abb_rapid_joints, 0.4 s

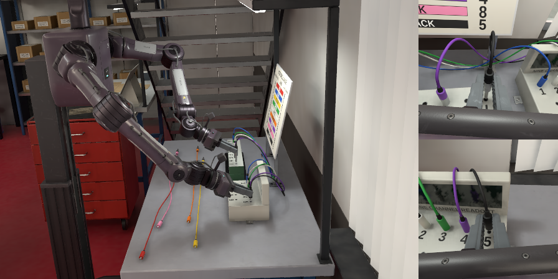R joints 56 50 -110 75 25 -17 88, 645 -291 949, 88 15 -45, 17 -99 0, 12. L joints 80 15 -135 86 9 -57 121, 612 15 998, 88 -16 -44, -17 -98 1, 12. Torso joints 917. Base. Camera 549 -1727 1630, -2 95 -32, 100 1 -5
T_ROB_R: MoveAbsJ [56.1,50.1,-110.2,74.6,25.3,-17.0,87.7], vmax, fine, tool0;
T_ROB_R: g_MoveTo 11.8;
T_ROB_L: MoveAbsJ [79.7,15.3,-134.8,86.0,9.5,-56.7,120.6], vmax, fine, tool0;
T_ROB_L: g_MoveTo 12.0;
Set_torso [917.3];
Set_base [0.0,0.0,0.0];

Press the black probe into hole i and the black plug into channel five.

T_ROB_R: MoveAbsJ [53.4,47.1,-110.3,69.6,28.4,-15.7,88.3], vmax, fine, tool0;
T_ROB_R: g_MoveTo 0.0;
T_ROB_L: MoveAbsJ [74.4,14.7,-134.4,81.3,17.0,-56.1,113.7], vmax, fine, tool0;
T_ROB_L: g_MoveTo 0.0;
Set_base [0.1,0.0,0.0];
